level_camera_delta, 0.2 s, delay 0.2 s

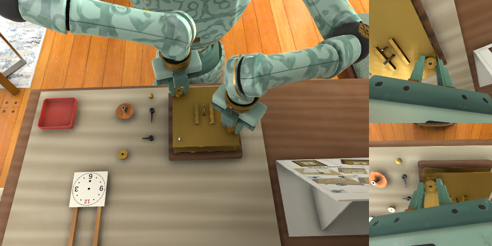R -31 606 397, 0 100 0, 97 0 24, 26. L 106 606 288, 1 100 -1, 80 -1 -60, 26. Base. Camera 706, -2 90 44, 100 3 0

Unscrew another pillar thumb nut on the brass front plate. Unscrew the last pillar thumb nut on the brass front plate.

R500501500500524500515 L499500500500524501510 B500500500
